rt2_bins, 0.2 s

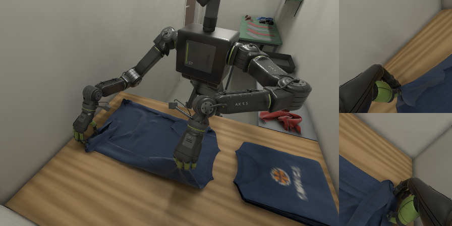R 659 -286 26, -1 -1 -100, 100 7 -1, 44, tips 15 18 124, 21 76 125, 4 77 125, -13 77 122, -27 79 109. L 596 190 148, 0 0 -100, -100 -7 0, 0, tips 16 -40 125, 22 -53 127, 6 -49 126, -12 -47 121, -28 -49 109. Base. Camera 877 311 675, -62 -39 -69, -54 84 2

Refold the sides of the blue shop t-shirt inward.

0 128 128 126 128 128 128 138 128 128 128 128 128 128 128 128 128 128 128 128 128 128 128 128 128 128 128 128 128 255 128 128 128 128 128 128 128 128 128 128 128 128 128 128 128 128 128 128
